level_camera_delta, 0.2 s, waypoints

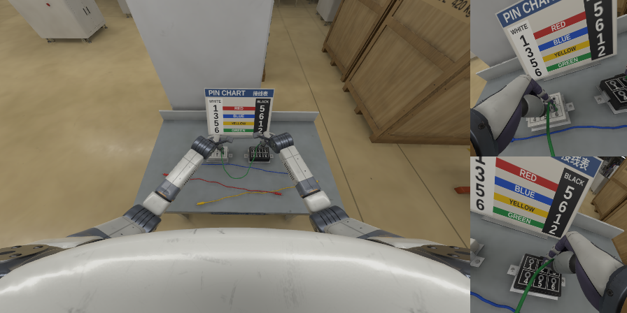R 135 680 495, -28 96 6, 18 -1 98, 0, tips 14 40 126, 17 49 125, 7 44 65, -10 42 59, -22 41 53. L -68 666 465, 28 96 7, 16 2 -99, 0, tips 13 -39 126, 16 -54 126, 6 -44 69, -10 -41 62, -21 -40 56. Base. Head 0 58. Camera 750, 0 85 53, 100 0 0

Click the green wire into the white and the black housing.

R503506501499500499500t501512496i501494497m500500501r499500499l500500500 L499514498497500501500t502490497i501510497m500500499r500500500l500500500 B500500500 E499500
